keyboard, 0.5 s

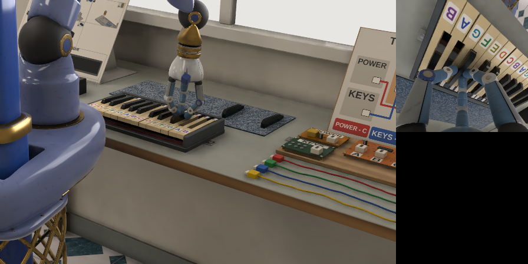R -14 554 1601, -7 100 0, -86 -6 51, 10, tips 0 -18 146, 5 7 146, -9 7 144. Base. Camera 611, 2 35 94, 100 -5 0

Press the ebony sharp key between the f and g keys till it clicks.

> d2 r14 k1 e1 l1 z12 thumb 0 -2 2 index 12 4 1 middle -8 3 2
